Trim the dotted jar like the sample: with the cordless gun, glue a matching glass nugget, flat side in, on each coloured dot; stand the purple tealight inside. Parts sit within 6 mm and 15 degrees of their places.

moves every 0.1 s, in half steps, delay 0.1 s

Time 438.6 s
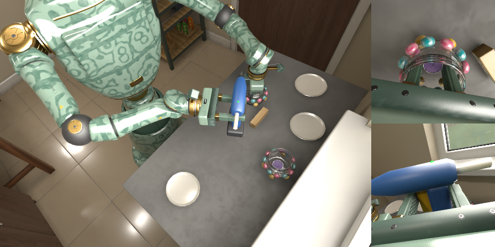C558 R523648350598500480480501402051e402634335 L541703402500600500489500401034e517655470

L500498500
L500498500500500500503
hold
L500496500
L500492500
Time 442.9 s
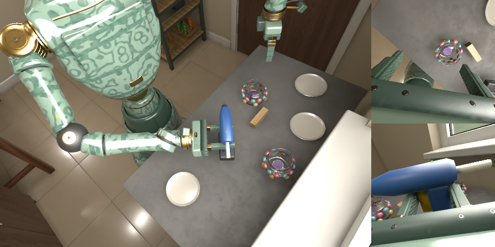C558 R514671340600498499499500400051e391646336 L551656419500600500489500401110e532622485

R508536503
R502526501
R500518500
R500512500
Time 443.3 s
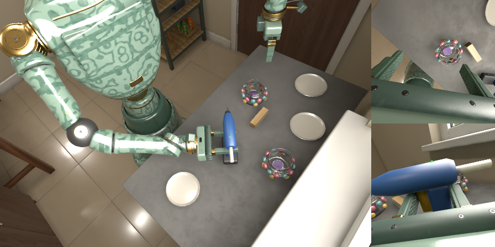C558 R516679340600498499499500400051e397647340 L551656419500600500489500401110e532622485

R500506500
hold
hold
hold
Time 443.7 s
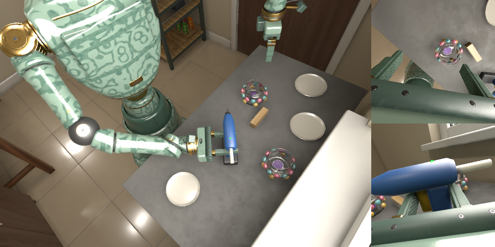C558 R516680340600497499499500400051e398647341 L551656419500600500489500401110e532622485

hold
R500500500500500500500
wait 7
R500498500500500500509
hold
hold
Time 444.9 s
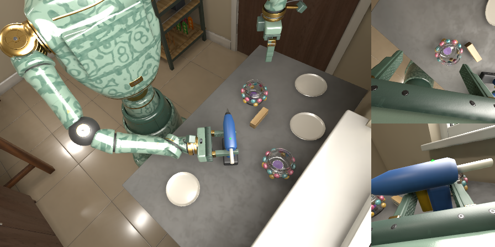C558 R517680340600497499499500400060e398647341 L551656419500600500489500401110e532622485

hold
R499500502500500500525
hold
hold
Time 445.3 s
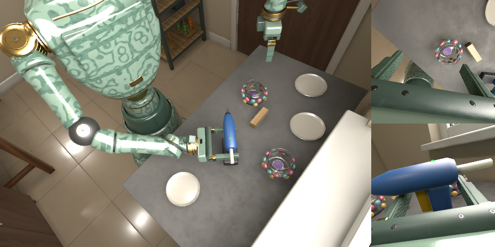C558 R517681340600497499499500400085e398647341 L551656419500600500489500401110e532622485

hold
R497498501
R493502500
R487504501499500502500
R477502501
R466500501
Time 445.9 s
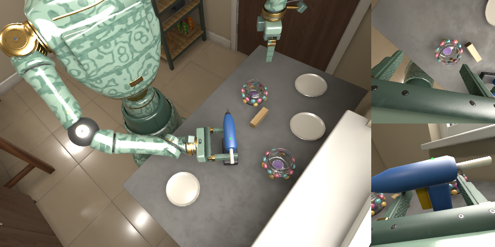C558 R515681340600498499499500400085e396648341 L551656419500600500489500401110e532622485

R454500500
R444498500
R438496501
R434490501
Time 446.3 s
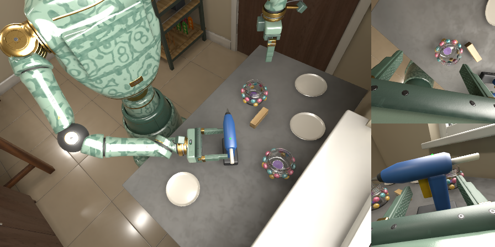C558 R506681340600498499499500400085e386650337 L551656419500600500489500401110e532622485

R433480502
R436470502
R441464501
R451462500500498500525
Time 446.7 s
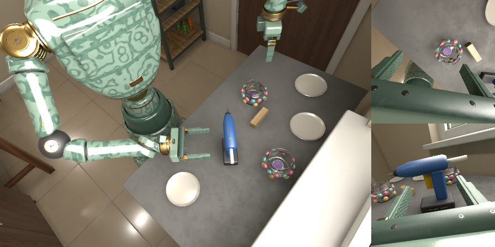C558 R492678340600498499499500400085e371650333 L551656419500600500489500401110e532622485

R466468501
R479478502
hold
hold
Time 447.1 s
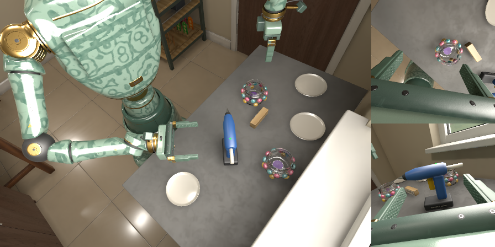C558 R484671340600499499499500400110e362648330 L551656419500600500489500401110e532622485

R500498500
hold
hold
hold
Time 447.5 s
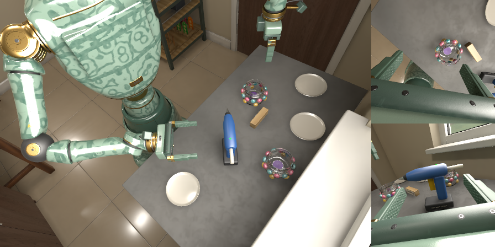C558 R484671340600498499499500400110e361648330 L551656419500600500489500401110e532622485

hold
hold
hold
hold
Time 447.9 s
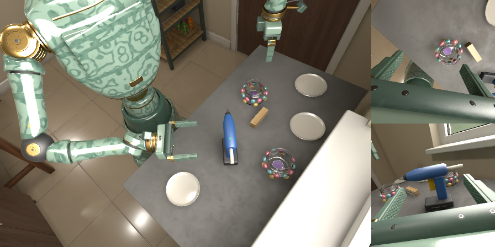C558 R484671340600498499499500400110e361648330 L551656419500600500489500401110e532622485

done
